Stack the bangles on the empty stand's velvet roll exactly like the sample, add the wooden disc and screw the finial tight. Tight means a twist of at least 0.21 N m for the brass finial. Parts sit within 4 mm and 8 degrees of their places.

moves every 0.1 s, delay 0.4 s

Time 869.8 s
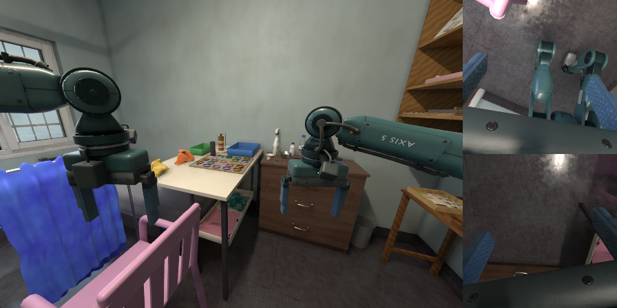C516 R546561331500600500400500507110e604524285 L449549311499600501600501493110e393496261 E504516

hold
R500498500 L500498500
R500492500e500492500 L500492500e500492500
R500483500e500483500 L500483500e500483500
R500477500e500477500 L500477500e500477500
R500473500e499476500 L500473500e501476499
R500474500e499477500 L500474500e501477499
R500478500e500478500 L500478500e500479500
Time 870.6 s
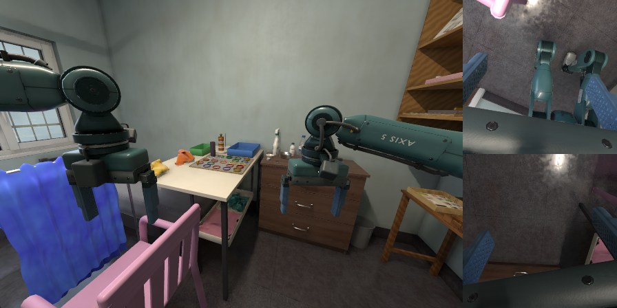C516 R546560331500600500400500507110e604525285 L449548311499600501600501493110e393497260 E504516

R500480500e500479500 L500480500e500479500
R500479500e500479500 L500479500e500479500
R500479500e500479500 L500479500e500479500
R500481500e501480500 L500481500e499480501
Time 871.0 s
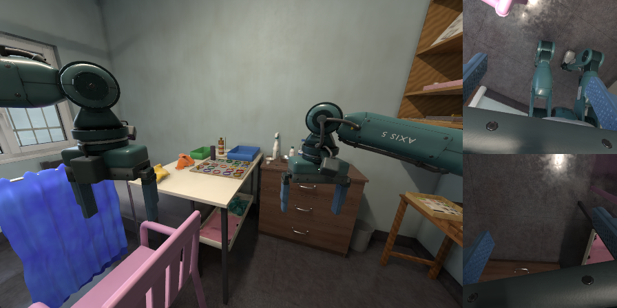C516 R546559331500600500400500507110e603524285 L449547311499600501600501493110e394497260 E504516

R500487500e501483500 L500487500e499482501
Le499490501
hold
hold
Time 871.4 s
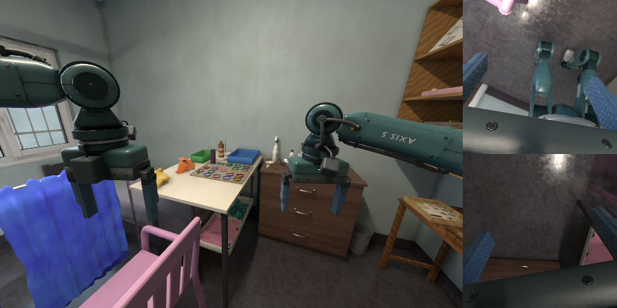C516 R546559331500600500400500507110e603524285 L449547311499600501600501493110e393497260 E504516

R500499500
hold
hold
B502498502
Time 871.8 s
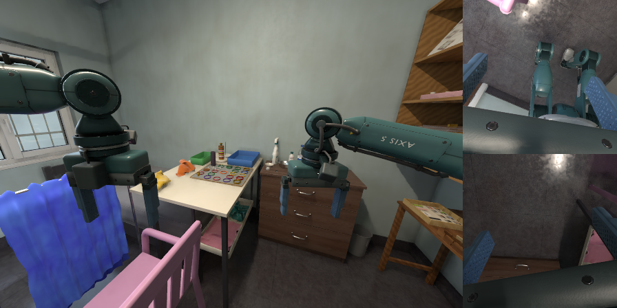C516 R546561331500600500400500507110e604524285 L449549311499600501600501493110e393496261 E504516

B505495506
B508491511
B511488515
B515485518
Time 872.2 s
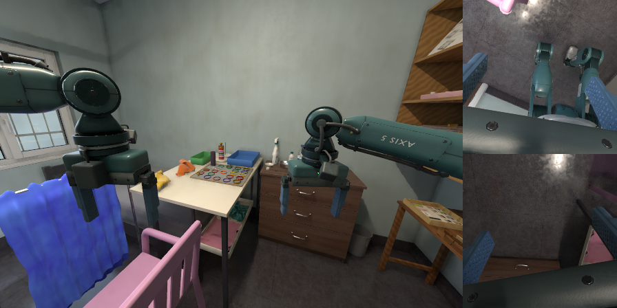C516 R546561331500600500400500507110e604524285 L449549311499600501600501493110e393496261 E504516

B518482522
B521479526
B524477530
B526474533
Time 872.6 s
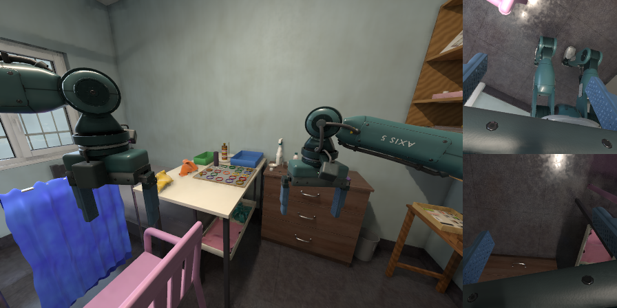C516 R546561331500600500400500507110e603524284 L449549311500600501600501493110e393496261 E504516

B529472535
B531470538
B533468541
B535466544
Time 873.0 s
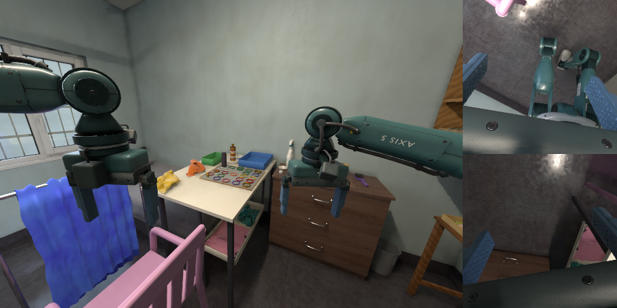C516 R546561331500600500400500507110e603524283 L449549311500600501600501493110e392496261 E504516

B537464545
B538463547
B539462548
B540462549
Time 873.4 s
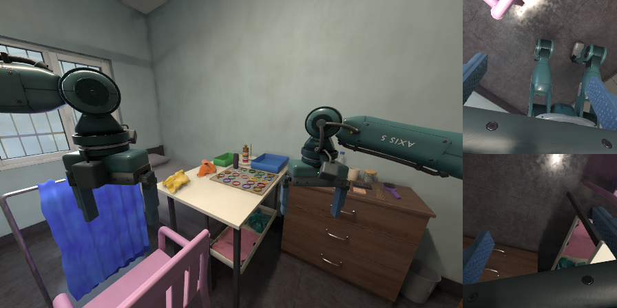C516 R546561331500600500400500507110e603524282 L449549311500600501600501493110e392496261 E504516

B540462549
B540462549
B540461549
B540462549
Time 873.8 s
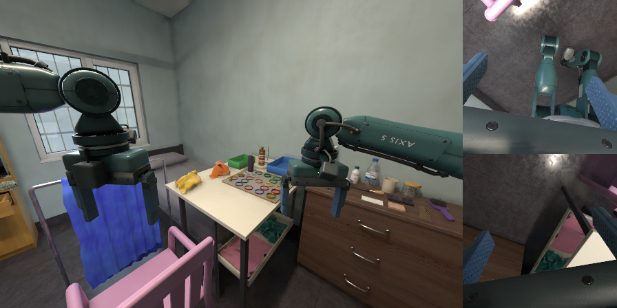C516 R546561331500600500400500507110e603524281 L449549311500600501600500493110e392496261 E504516

B539463548
B538464546
B536465545
B534466543
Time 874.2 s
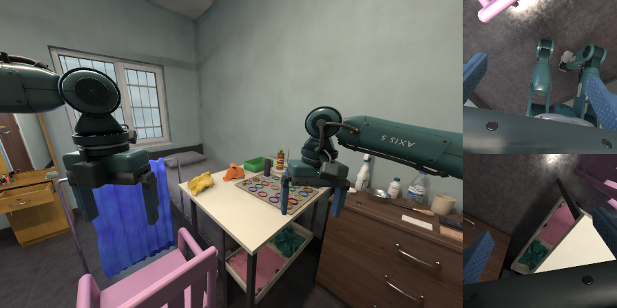C516 R546561331500600500400500507110e604524285 L449549311500600501600500493110e393496261 E504516

B532468540
B531470538
B529472535
B526475532
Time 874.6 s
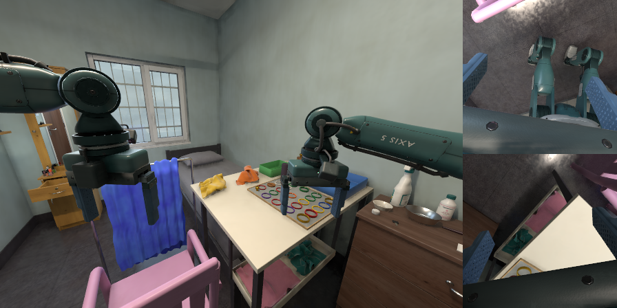C516 R546561331500600500400500507110e604524285 L449549311499600501600501493110e393496261 E504516

B523477529
B520480525
B517483521
B513486517
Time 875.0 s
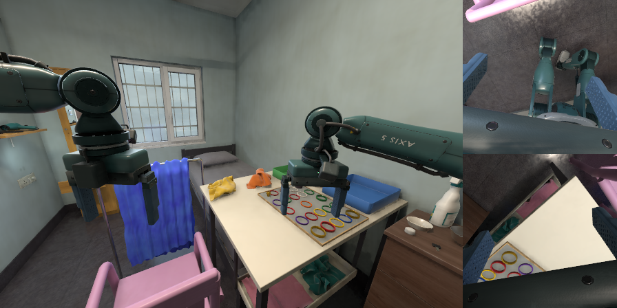C516 R546561331500600500400500507110e603524282 L449549311500600501600501493110e392496260 E504516

B510489514
B507492510
B504496505
B502498502
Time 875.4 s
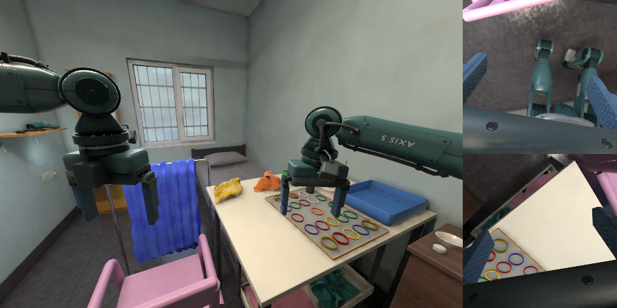C516 R546561331500600500400500507110e603524284 L449549311499600501600501493110e392496261 E504516

B501498502
B500496504
B500493506
B500490508
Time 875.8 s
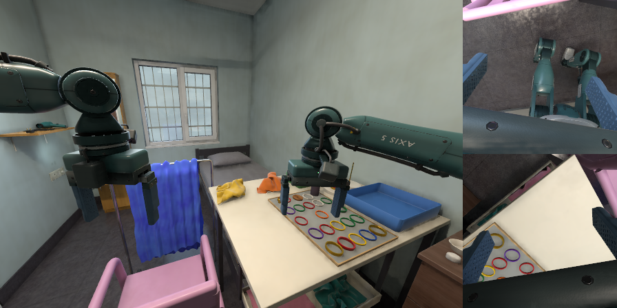C516 R546561331500600500400500507110e603524285 L449549311499600501600501493110e393496260 E504516

B501487511
B501485513
B502482515
B502480517
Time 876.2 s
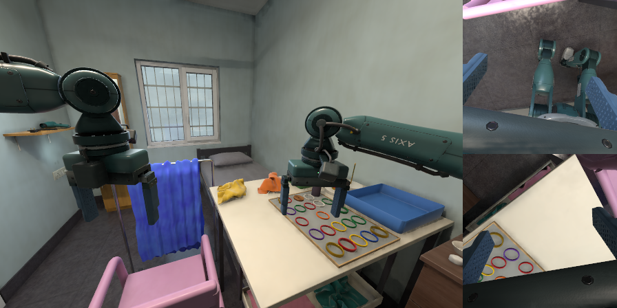C516 R546561331500600500400500507110e603524285 L449549311500600501600501493110e393496261 E504516

B502478520
B501477521
B502474523
B502472524
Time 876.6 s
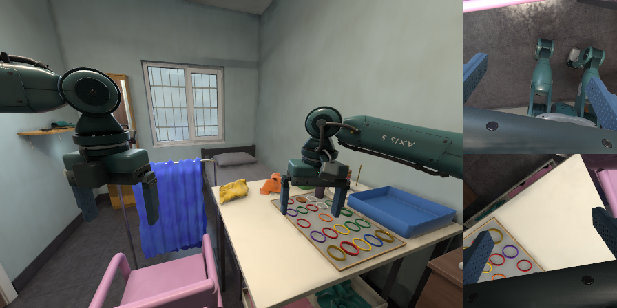C516 R546561331500600500400500507110e603524284 L449549311500600501600500493110e392496261 E504516

B502470526
B502469528
B503467530
B503465531
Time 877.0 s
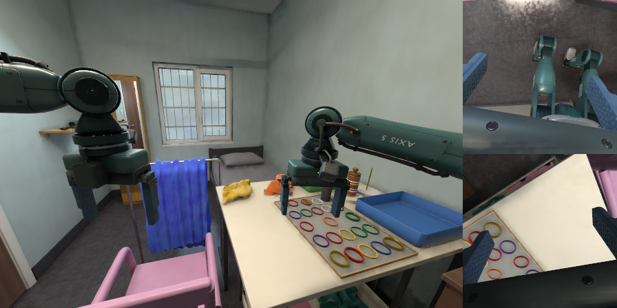C516 R546561331500600500400500507110e603524284 L449549311500600501600500493110e392496262 E504516

B503464532
B503463532
B503462533
B503461534
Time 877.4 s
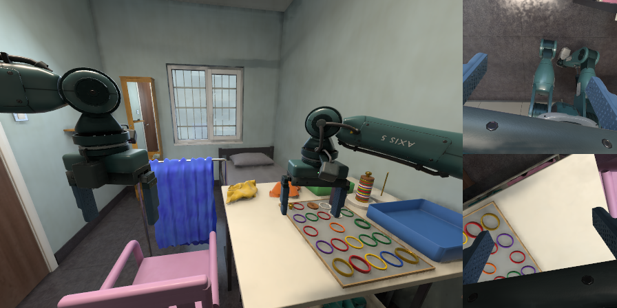C516 R546561331500600500400500507110e603524284 L449549311500600501600500493110e392496262 E504516

B504460536
B504459536
B504459536
B503459536
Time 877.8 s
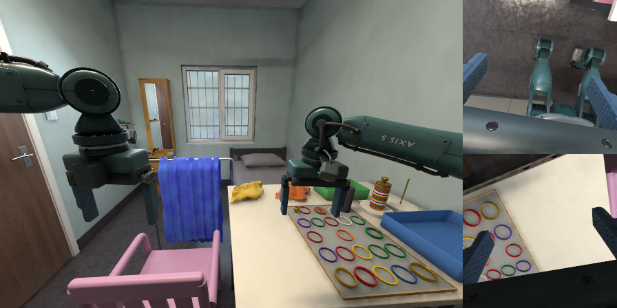C516 R546561331500600500400500507110e604524285 L449549311500600501600500493110e393496261 E504516

B503459536
B504459536
B504459536
B504459536
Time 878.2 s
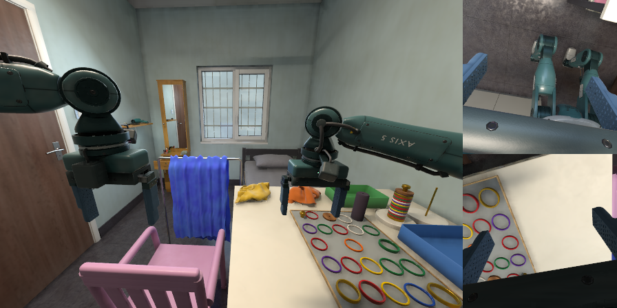C516 R546561331500600500400500507110e604524285 L449549311500600501600501493110e393496261 E504516

B503460536
B503461535
B503462534
B503463532
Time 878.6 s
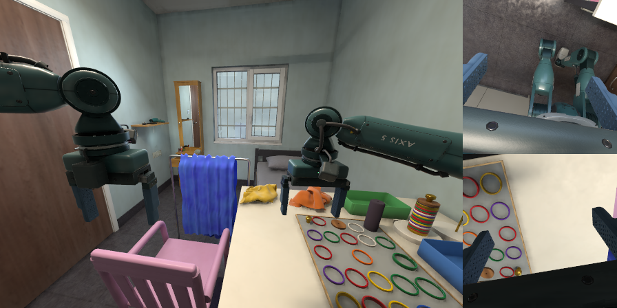C516 R546561331500600500400500507110e604524285 L449549311500600501600501493110e393496261 E504516

B503464531
B503465531
B503466530
B503468528
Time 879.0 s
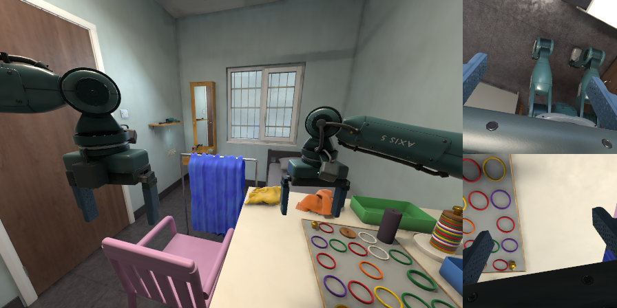C516 R546561331500600500400500507110e602524284 L449549311500600501600501493110e392496262 E504516

B502470526
B502472525
B502473524
B502476522
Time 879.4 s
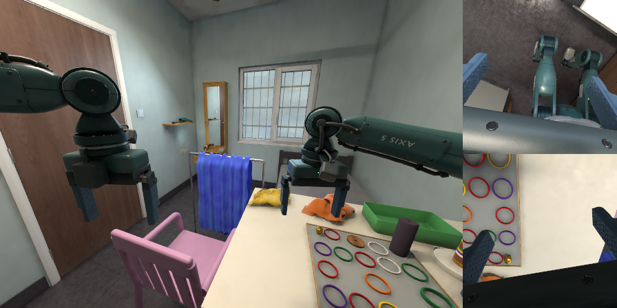C516 R546561331500600500400500507110e603524284 L449549311500600501600501493110e392496262 E504516

B501478519
B501480517
B501482515
B501485513
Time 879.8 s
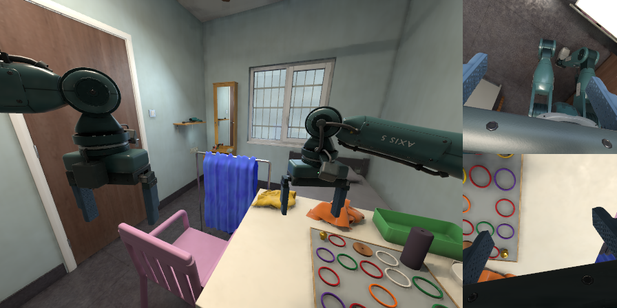C516 R546561331500600500400500507110e604524285 L449549311500600501600501493110e393496261 E504516

B501488511
B501490509
B501492507
B500495505
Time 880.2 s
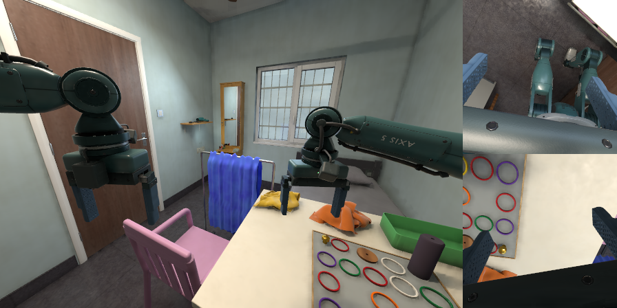C516 R546561331500600500400500507110e603524285 L449549311499600501600501493110e392496261 E504516

hold
hold
hold
hold
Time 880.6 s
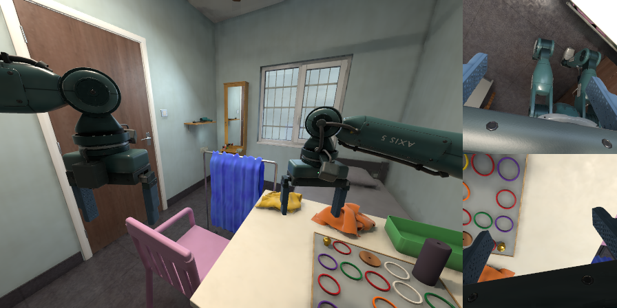C516 R546561331500600500400500507110e603524285 L449549311499600501600501493110e393496261 E504516

hold
hold
E496502
E478510
E449524
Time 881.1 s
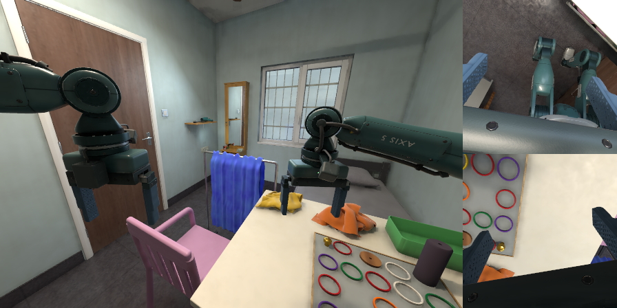C516 R546561331500600500400500507110e604524285 L449549311499600501600501493110e393496261 E504516

E414540
E385553
E368561
E365563
E377557
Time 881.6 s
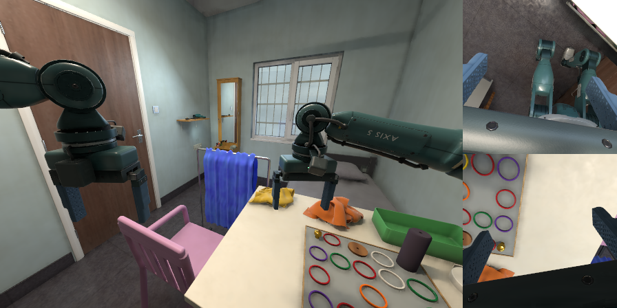C518 R538560334500600500400500499110e599523293 L443548307499600501600501501110e391495253 E500518

E403545
E439528
hold
hold
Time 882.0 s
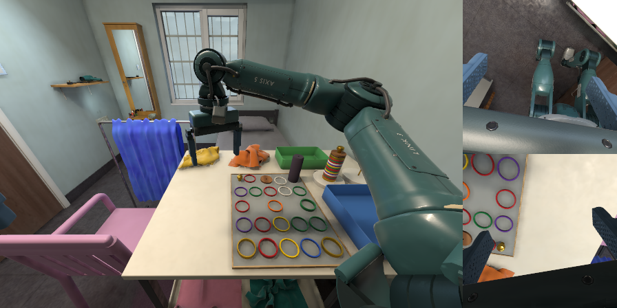C532 R481555340500600500413500450110e554517334 L411543270499600500587501550110e392490197 E470532

hold
hold
hold
hold
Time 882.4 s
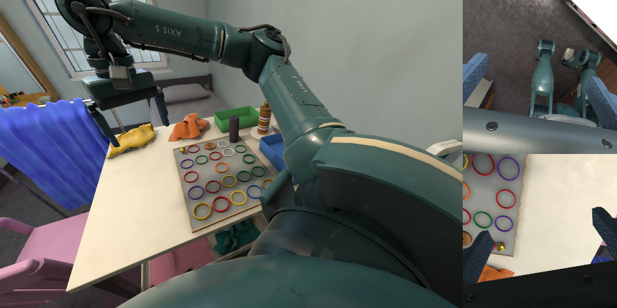C541 R445551329500600500434500424110e516514347 L402539240499600500566501575110e408487164 E451540

hold
R500500502500501501500
R499500506500505502500
R497500512499511504500
R496500520498518506500
R496500528497524508500
R497501537497529510500
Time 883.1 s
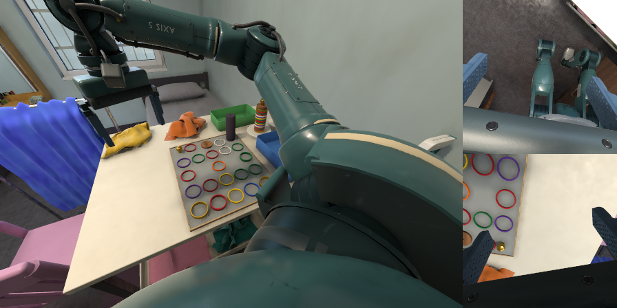C541 R444551328500600500435500424110e515514347 L402539238499600500565501576110e409487163 E450541

R498501545496535512500
R502501554495541513500
R507500562494545515500e529518507
R514501570493549516500e532520506
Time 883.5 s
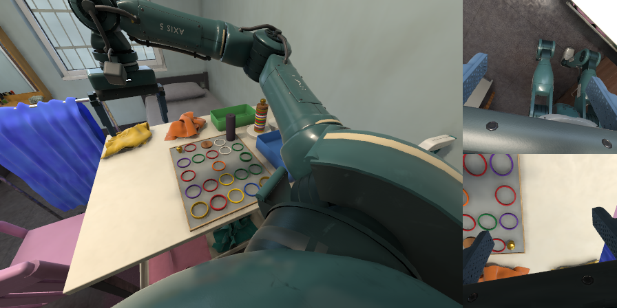C541 R443551334493600499422494438110e519516349 L402539238499600500565501576110e409487163 E450541

R523503576492552517500e536517503
R533503581491554518500
R544504584491556519500
R556505585492557520500
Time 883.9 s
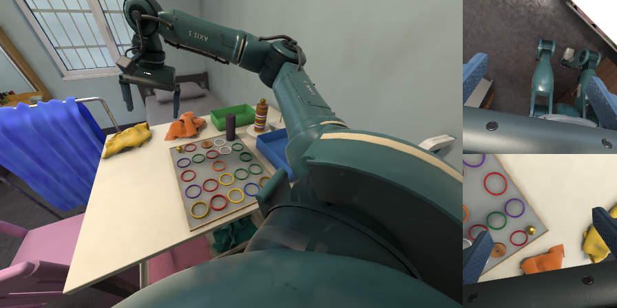C541 R443551355475597501404476488110e530521352 L402539238499600500565501576110e409487163 E450541

R569506584493557521500
R579507579493555522500
R588507572495553522500
R595506563497551522500
